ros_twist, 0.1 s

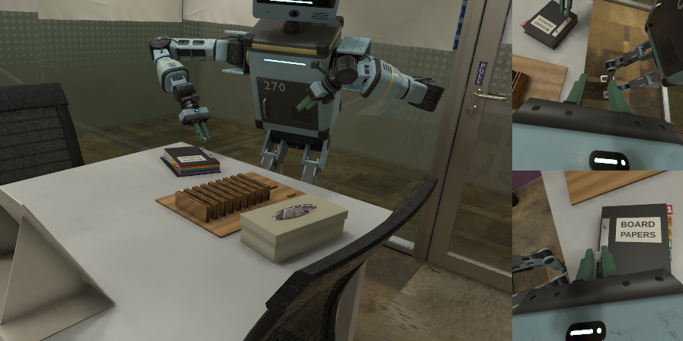R 400 -213 92, 29 63 -72, 90 -43 -1, 15. L 349 155 261, -23 -67 -71, -94 33 -1, 39. Base. Camera 1857 594 576, -87 -35 -34, -39 92 7

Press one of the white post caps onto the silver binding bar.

right_twist: {linear: {x: -0.001, y: -0.003, z: -0.008}, angular: {x: 0.00, y: 0.00, z: 0.00}}
right_gripper: {position: 0.000}
left_twist: {linear: {x: 0.000, y: 0.000, z: 0.000}, angular: {x: 0.00, y: 0.00, z: 0.00}}
left_gripper: {position: 0.039}
cmd_vel: {linear: {x: 0.000, y: 0.000}, angular: {z: 0.00}}
